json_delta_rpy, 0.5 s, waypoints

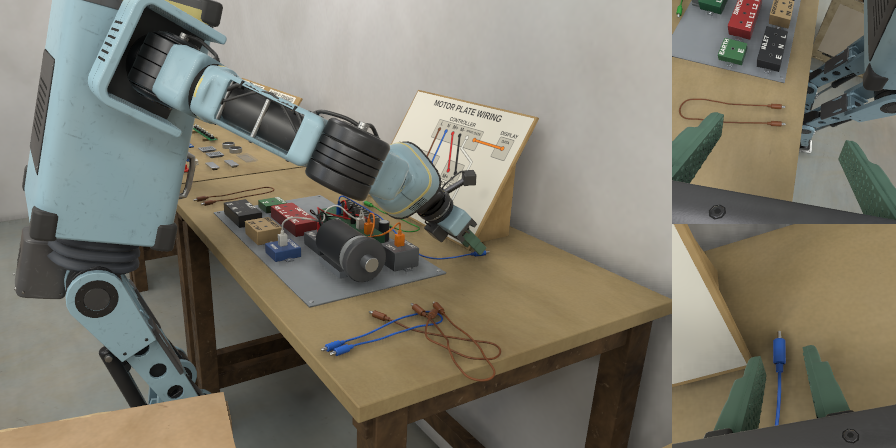R 595 -350 33, 71 -3 -71, -4 -100 0, 33. L 212 380 251, 0 -70 -71, -100 -1 1, 99. Base. Camera -190 -1262 518, 43 83 -35, 89 -46 0

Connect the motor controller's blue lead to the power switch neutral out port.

{"right": {"position": {"x": 11.8, "y": 6.8, "z": -8.3}, "rotation": {"roll": -0.5, "pitch": -4.3, "yaw": 3.2}, "grip": 0.21}, "left": {"position": {"x": 0.1, "y": 0.0, "z": 0.0}}}
